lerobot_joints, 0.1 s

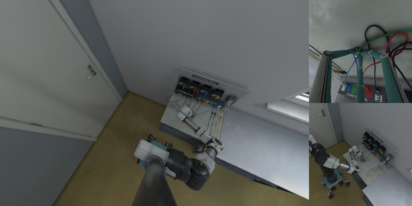R joints 42 32 -78 99 23 -98 34, 553 -218 775, 26 -41 -87, 85 53 0, 12, tips 0 -24 200, 5 4 199, -6 3 200. Torso joints 440. Base. Camera 36 18 1942, 38 18 -91, 41 -91 0
{"j1.pos": 42.0, "j2.pos": 32.4, "j3.pos": -78.2, "j4.pos": 99.3, "j5.pos": 23.1, "j6.pos": -97.9, "j7.pos": 33.9, "grip.pos": 7, "thumb_x.pos": 0.0, "thumb_y.pos": -24.2, "thumb_z.pos": 199.6, "index_x.pos": 4.7, "index_y.pos": 3.7, "index_z.pos": 199.2, "middle_x.pos": -6.2, "middle_y.pos": 3.3, "middle_z.pos": 199.6, "t1.pos": 439.6, "forward.pos": 0.0, "left.pos": 0.0, "turn_left.pos": 0.0}

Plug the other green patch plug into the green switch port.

{"j1.pos": 41.9, "j2.pos": 32.5, "j3.pos": -78.2, "j4.pos": 99.3, "j5.pos": 23.1, "j6.pos": -97.7, "j7.pos": 33.9, "grip.pos": 7, "thumb_x.pos": 0.0, "thumb_y.pos": -24.3, "thumb_z.pos": 199.7, "index_x.pos": 4.6, "index_y.pos": 3.9, "index_z.pos": 199.5, "middle_x.pos": -5.4, "middle_y.pos": 3.4, "middle_z.pos": 199.5, "t1.pos": 439.5, "forward.pos": 0.0, "left.pos": -0.2, "turn_left.pos": 0.0}
